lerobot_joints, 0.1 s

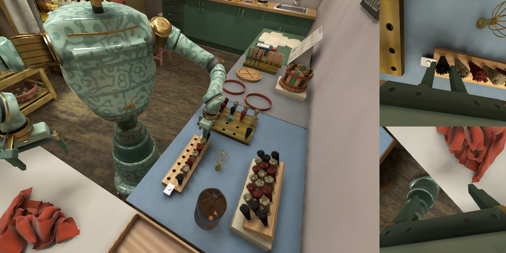R joints 118 83 -120 135 -123 100 -159, 312 -341 207, 1 0 -100, 0 -100 0, 110. L joints 57 46 -63 101 103 -114 112, 452 253 99, 0 1 -100, 44 -90 0, 30. Torso joints 413. Base. Camera 827 -158 710, -54 44 -72, 57 82 6
{"right_j1.pos": 117.9, "right_j2.pos": 82.6, "right_j3.pos": -119.6, "right_j4.pos": 134.9, "right_j5.pos": -123.1, "right_j6.pos": 100.4, "right_j7.pos": -159.4, "right_grip.pos": 100, "left_j1.pos": 57.0, "left_j2.pos": 46.3, "left_j3.pos": -63.3, "left_j4.pos": 101.4, "left_j5.pos": 102.9, "left_j6.pos": -114.1, "left_j7.pos": 112.3, "left_grip.pos": 27, "t1.pos": 413.3, "forward.pos": 0.0, "left.pos": 0.0, "turn_left.pos": 0.0}

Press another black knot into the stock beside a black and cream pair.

{"right_j1.pos": 117.9, "right_j2.pos": 82.6, "right_j3.pos": -119.6, "right_j4.pos": 134.9, "right_j5.pos": -123.1, "right_j6.pos": 100.4, "right_j7.pos": -159.4, "right_grip.pos": 100, "left_j1.pos": 58.9, "left_j2.pos": 47.3, "left_j3.pos": -63.3, "left_j4.pos": 102.2, "left_j5.pos": 105.5, "left_j6.pos": -115.6, "left_j7.pos": 113.2, "left_grip.pos": 27, "t1.pos": 413.3, "forward.pos": 0.0, "left.pos": 0.0, "turn_left.pos": 0.0}
